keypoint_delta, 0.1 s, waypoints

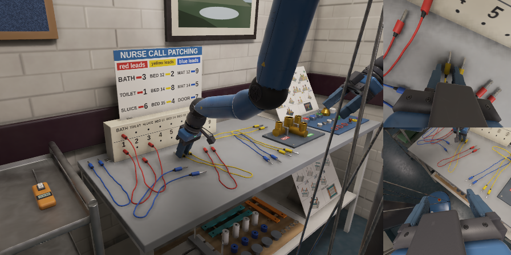R 444 227 789, -68 73 4, 5 0 100, 94. L -37 467 977, -31 91 26, 65 0 76, 29. Base. Camera 1269, 0 35 94, 100 0 0

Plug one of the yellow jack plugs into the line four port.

R500500500500500499500501499 L499505501500501500500501500 B500500500
